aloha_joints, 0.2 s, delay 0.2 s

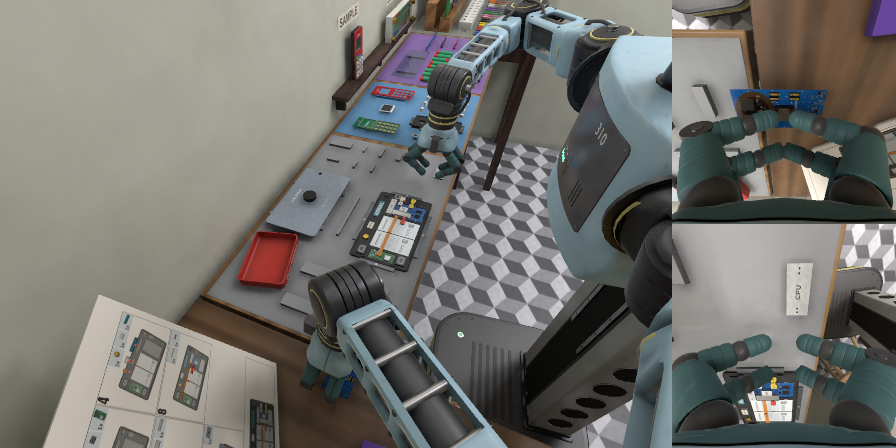R joints 80 72 -91 139 -100 81 74, 326 -201 31, 2 8 -100, -99 12 -1, 21, tips 19 -18 109, 19 19 109, -19 19 109, -19 -19 109. L joints 76 79 -85 123 -103 78 129, 416 303 31, 14 -1 -99, 12 99 0, 8, tips 19 12 109, 19 -12 109, -19 -6 107, -19 6 107. Torso joints 617. Base. Camera 318 499 586, 24 -64 -73, -95 -30 -5
[1.324, 1.372, -1.485, 2.152, -1.791, 1.359, 2.248, 0.07, 0.019, 0.012, 0.109, 0.019, -0.012, 0.109, -0.019, -0.006, 0.107, -0.019, 0.006, 0.107, 1.391, 1.254, -1.594, 2.430, -1.741, 1.407, 1.300, 0.18, 0.019, -0.018, 0.109, 0.019, 0.019, 0.109, -0.019, 0.019, 0.109, -0.019, -0.019, 0.109, 0.617, 0.000, 0.000, 0.000]

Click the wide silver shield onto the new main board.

[1.324, 1.369, -1.486, 2.150, -1.792, 1.360, 2.248, 0.00, 0.019, 0.007, 0.106, 0.019, -0.006, 0.105, -0.019, -0.002, 0.105, -0.019, 0.002, 0.105, 1.338, 1.403, -1.628, 2.482, -1.804, 1.362, 1.222, 0.19, 0.019, -0.018, 0.109, 0.019, 0.018, 0.109, -0.019, 0.019, 0.109, -0.019, -0.019, 0.109, 0.617, 0.000, 0.000, 0.000]
